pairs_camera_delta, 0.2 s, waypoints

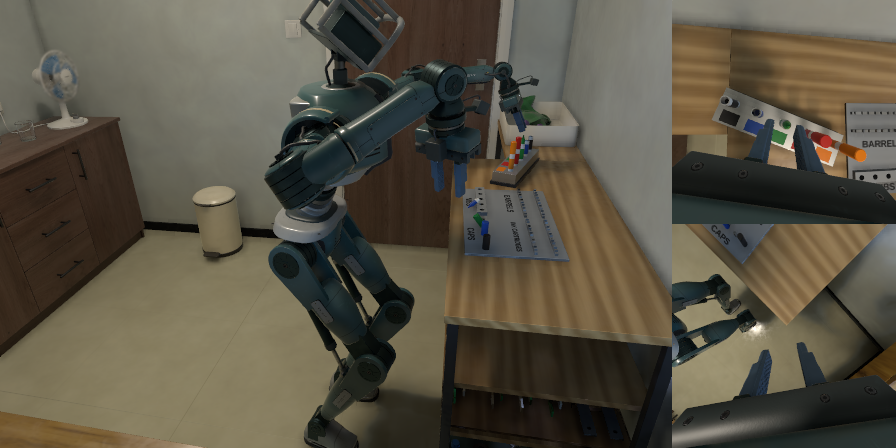R 218 -71 940, 18 82 55, 70 29 -65, 36. L 661 -344 1740, 42 87 25, -41 43 -80, 28. Base. Camera 1486, -5 -89 -45

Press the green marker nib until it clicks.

R: position x=+0 y=+0 z=+0 | L: position x=+5 y=+4 z=-10 rotation rx=+7.0 ry=-19.3 rz=+14.4 | base forward=+0 left=+0 turn_left=+0.0
